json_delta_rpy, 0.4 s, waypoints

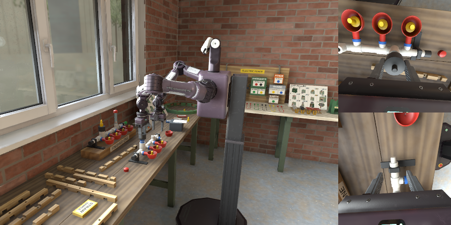R 451 -68 99, 0 0 -100, -100 2 0, 56. L 456 203 147, 0 0 -100, 2 100 0, 45. Base. Camera -128 1502 692, 29 -92 -27, -95 -30 2

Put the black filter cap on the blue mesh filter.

{"right": {"position": {"x": 0.0, "y": 0.0, "z": -30.0}}, "left": {"position": {"x": 0.0, "y": 0.0, "z": -20.0}, "rotation": {"roll": 0.0, "pitch": 0.1, "yaw": 12.2}, "grip": 0.32}, "base": {"forward": 0.1, "left": 0.7, "turn_left": 0.0}}
